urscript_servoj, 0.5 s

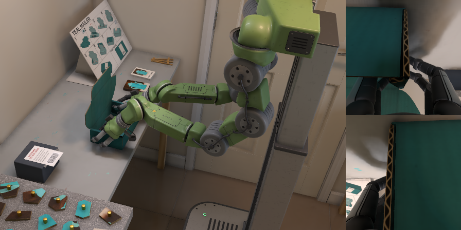R joints -20 -14 22 86 -13 -51 -44, 592 -88 34, 82 -2 -57, 2 100 0, 2, tips 19 -10 146, 18 8 145, -18 8 146, -18 -10 146. L joints -12 -19 45 71 10 -69 -59, 590 124 30, 63 0 -77, 2 100 1, 12, tips 18 14 143, 18 -15 143, -18 -14 143, -18 14 143. Torso joints 731. Base. Camera 62 1290 1135, 16 -78 -61, -96 -26 7
servoj([-0.3564, -0.2413, 0.3773, 1.5027, -0.2218, -0.8844, -0.7756]) # right
rq_move(250) # right
set_thumb([0.019, -0.010, 0.146]) # right
set_index([0.018, 0.008, 0.145]) # right
set_middle([-0.018, 0.008, 0.146]) # right
set_ring([-0.018, -0.010, 0.146]) # right
servoj([-0.2040, -0.3317, 0.7794, 1.2474, 0.1826, -1.1998, -1.0241]) # left
rq_move(230) # left
set_thumb([0.018, 0.014, 0.143]) # left
set_index([0.018, -0.015, 0.143]) # left
set_middle([-0.018, -0.014, 0.143]) # left
set_ring([-0.018, 0.014, 0.143]) # left
set_torso([0.731])
set_base([0.000, 0.000, 0.0000])

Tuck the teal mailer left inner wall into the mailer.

servoj([-0.3548, -0.2405, 0.3659, 1.4979, -0.2450, -0.8532, -0.7722]) # right
rq_move(255) # right
set_thumb([0.019, 0.019, 0.127]) # right
set_index([0.018, -0.030, 0.118]) # right
set_middle([-0.018, -0.031, 0.117]) # right
set_ring([-0.018, 0.030, 0.117]) # right
servoj([-0.2260, -0.4224, 0.6510, 1.3552, -0.0879, -0.7448, -1.0336]) # left
rq_move(239) # left
set_thumb([0.018, 0.013, 0.145]) # left
set_index([0.018, -0.013, 0.144]) # left
set_middle([-0.018, -0.013, 0.144]) # left
set_ring([-0.018, 0.012, 0.144]) # left
set_base([0.000, 0.000, -0.0001])
